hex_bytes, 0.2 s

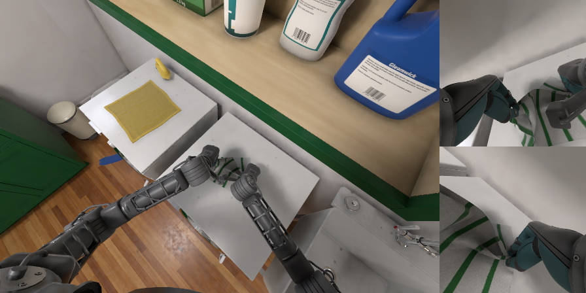R 130 803 202, -1 100 0, 56 1 83, 0, tips 15 35 125, 21 51 126, 5 50 125, -13 47 122. L -27 692 235, 1 100 0, -29 0 -96, 0, tips 15 -41 124, 22 -49 125, 3 -50 125, -12 -47 122. Base. Head 14 66. Camera 818, 0 91 41, 100 0 0

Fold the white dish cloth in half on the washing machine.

800800800800800800AB27E75C187381BA3485A7F3A0D84D7DA9A8840800800800800800800FE6800800800800800800800800800800800800800800800800800
